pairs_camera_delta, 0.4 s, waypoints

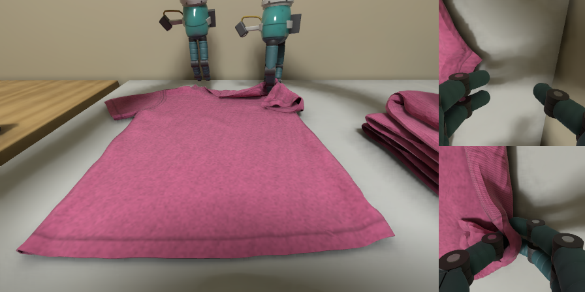R 120 -140 425, 6 87 48, 34 -47 81, 0, tips 0 -6 146, 12 5 147, -12 6 148. L -42 -210 502, 7 64 76, 2 -77 64, 44, tips 0 31 145, 12 -30 146, -12 -30 146. Base. Head 0 34. Camera 160, 0 -83 -56

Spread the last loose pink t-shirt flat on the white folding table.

R: grip=+1 thumb thumb_x=+0 thumb_y=+32 thumb_z=-21 index index_x=+0 index_y=-25 index_z=-14 middle middle_x=+0 middle_y=-26 middle_z=-15 | L: position x=-17 y=-3 z=-37 rotation rx=-3.5 ry=+0.0 rz=-0.8 grip=-5 thumb thumb_x=+0 thumb_y=-1 thumb_z=+1 index index_x=+0 index_y=+2 index_z=+0 middle middle_x=+0 middle_y=+2 middle_z=+0
